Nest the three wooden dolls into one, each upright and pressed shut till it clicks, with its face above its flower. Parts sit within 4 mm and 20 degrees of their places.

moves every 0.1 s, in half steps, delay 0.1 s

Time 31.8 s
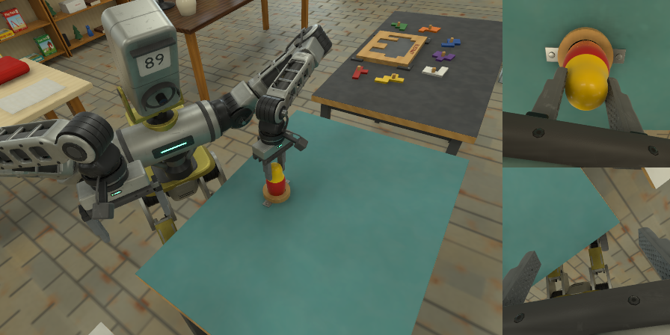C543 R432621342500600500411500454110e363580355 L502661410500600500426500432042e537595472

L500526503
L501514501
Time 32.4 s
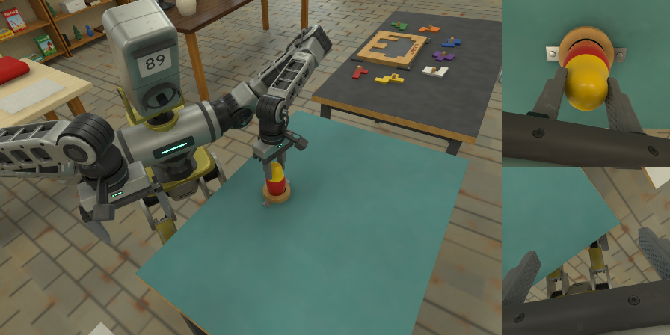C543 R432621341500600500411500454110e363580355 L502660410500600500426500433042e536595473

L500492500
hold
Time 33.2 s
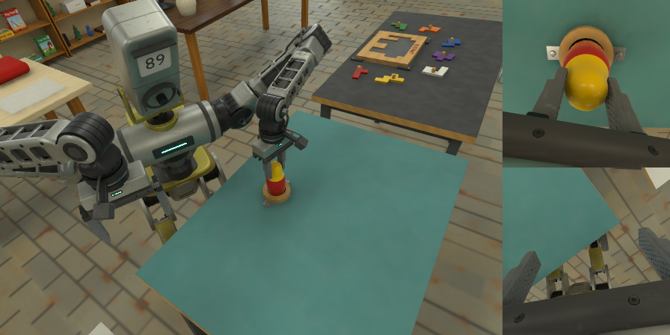C543 R432621341500600500411500454110e363580355 L502661410500600500426500433042e536595473

L500508500
hold
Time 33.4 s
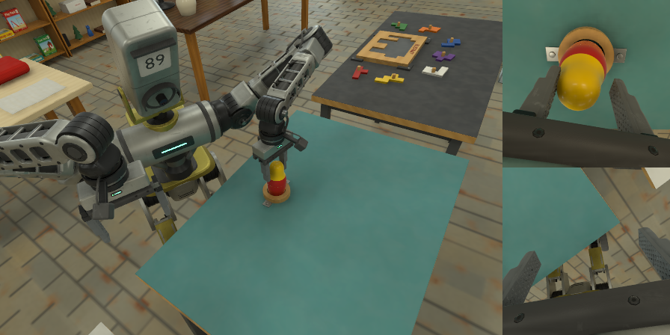C543 R432621341500600500411500454110e363580355 L502661410500600500426500433068e537596472

L500498500
L500486500
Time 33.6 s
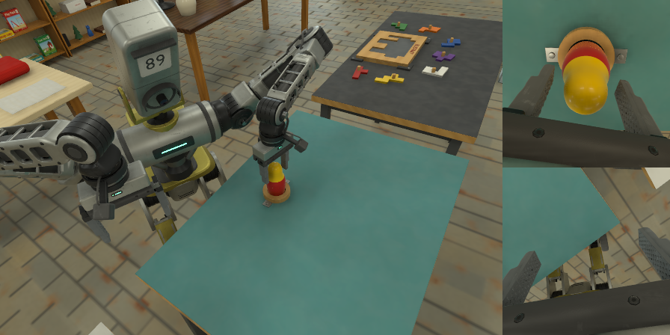C543 R432621341500600500411500454110e363580355 L502662410500600500426500433069e537596472

L500472500
L500452500
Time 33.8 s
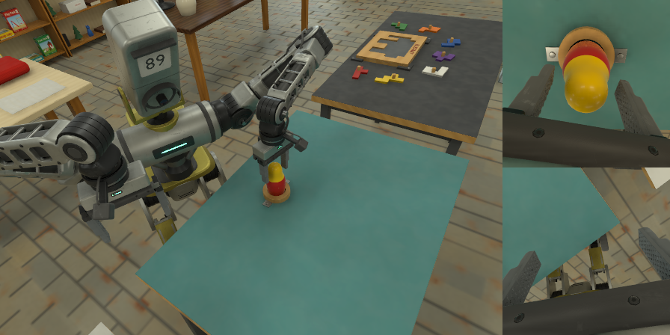C543 R432621341500600500411500454110e363580355 L502661410500600500426500433069e537596473

L494438497
L471448483
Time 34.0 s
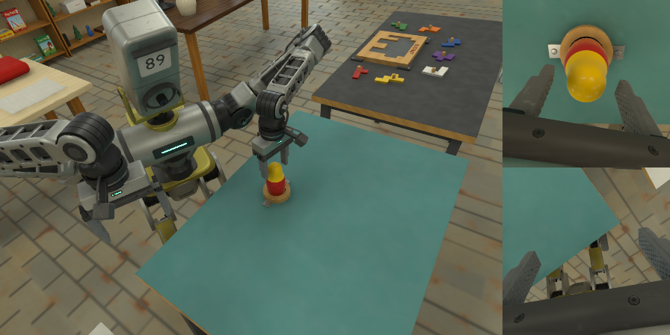C543 R432621341500600500411500454110e363580356 L502656410500600500426500433069e536595474

L444466470
L426480462e461438438
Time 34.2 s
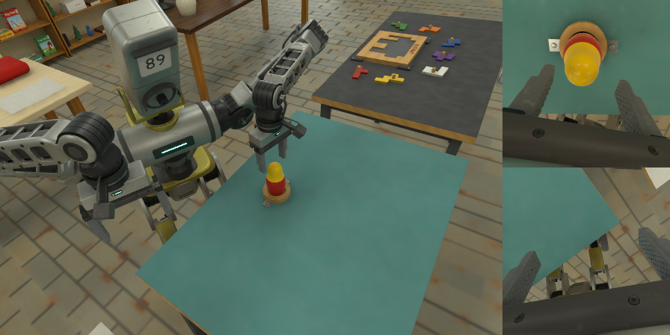C543 R432621342500600500411500454110e363580356 L499650409500600500426500433069e533590472

L421488459e472456423
L421494459e480474417
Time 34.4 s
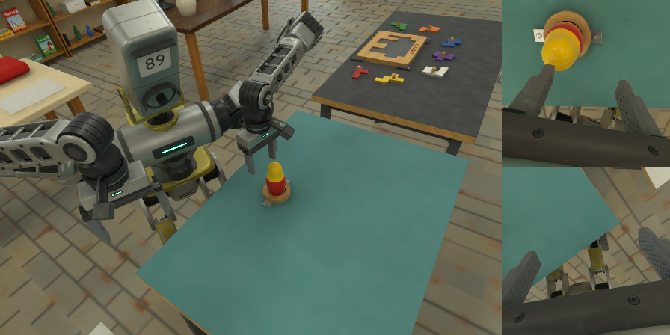C543 R432621341500600500411500454110e363580355 L491647404500600500426500433069e528583465

L426496462e483486420
L447496473e491496437
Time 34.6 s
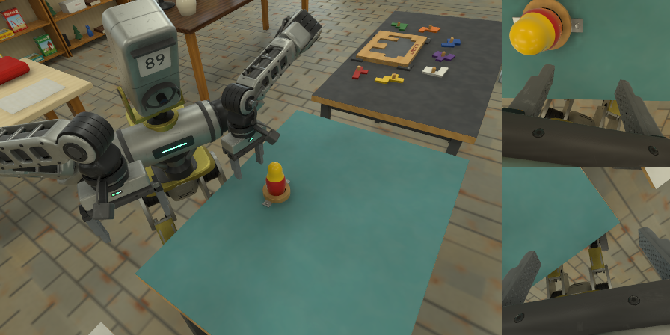C543 R432621341500600500411500454110e363580355 L483646400500600500426501433069e526579456

L468498483e500504459
L485500492e502506479
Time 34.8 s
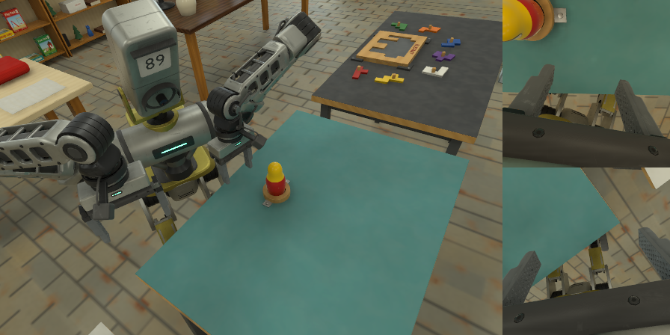C543 R432621341500600500411500454110e363580355 L476646397500600501426501433069e524579449

Le503504494
hold
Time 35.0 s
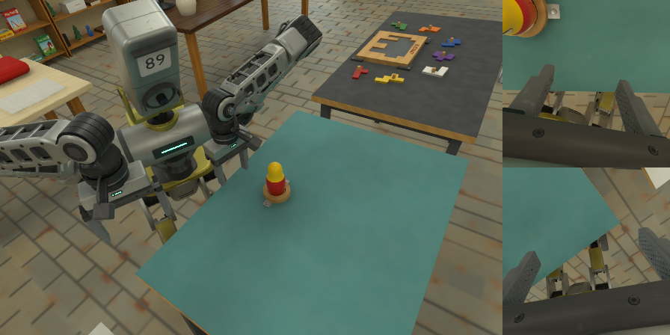C543 R432621341500600500411500454110e363580355 L474646396500600500426500433069e524579446

hold
hold
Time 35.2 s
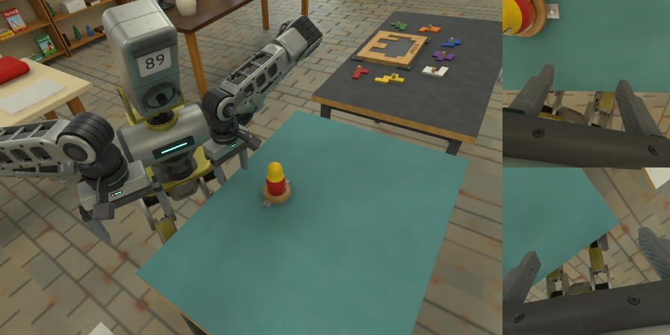C543 R432621341500600500411500454110e363580355 L474646396500600500426500433069e524579446

hold
hold
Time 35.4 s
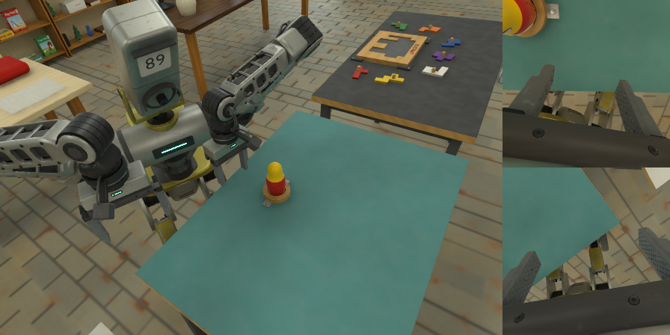C543 R432621341500600500411500454110e363580355 L474646396500600500426500433069e525579446

hold
hold
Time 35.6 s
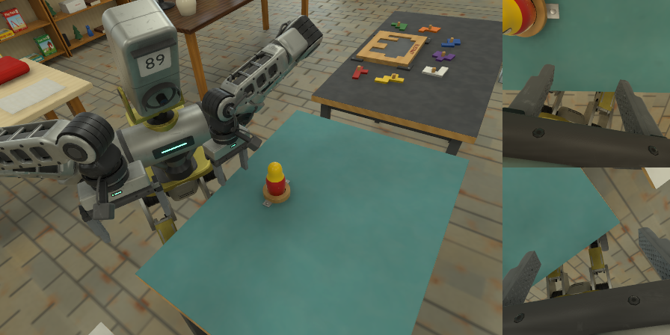C543 R432621341500600500411500454110e363580355 L474646396500600500426500433069e525579446

hold
hold
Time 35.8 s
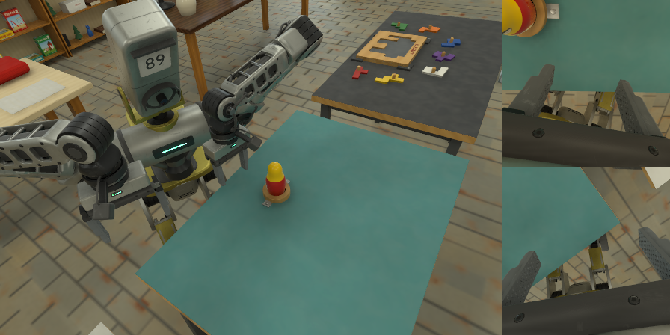C543 R432621341500600500411500454110e363580355 L474646396500600500426500433069e525579446

done
